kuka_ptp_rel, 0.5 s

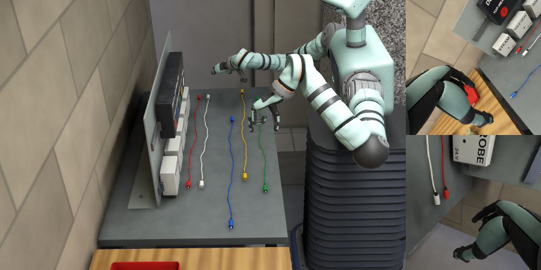R joints 33 45 -20 112 36 -123 46, 524 -391 135, 2 -79 -62, 100 2 0, 38, tips 13 4 104, 13 73 105, 5 36 62. L joints 15 88 35 125 128 -127 76, 370 408 344, -1 17 -99, -100 -1 0, 38, tips 13 -4 104, 13 -73 105, 5 -37 62. Torso joints 246. Base. Camera 419 1623 1117, 9 -83 -54, -100 -6 -7

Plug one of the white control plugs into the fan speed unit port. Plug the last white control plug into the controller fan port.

R: PTP_REL {A1 2.33, A2 -0.17, A3 -3.36, A4 -5.90, A5 -2.85, A6 5.11, A7 -0.34}
R: GRIP(20.0)
R: SET_thumb({thumb_x 0.0, thumb_y 3.7, thumb_z 0.0})
R: SET_index({index_x 0.1, index_y -9.4, index_z 0.3})
L: PTP_REL {A1 34.67, A2 -5.21, A3 -54.89, A4 6.94, A5 -23.49, A6 -2.15, A7 13.37}
L: GRIP(20.1)
L: SET_thumb({thumb_x 0.0, thumb_y -3.8, thumb_z 0.0})
L: SET_index({index_x 0.0, index_y 9.5, index_z 0.3})
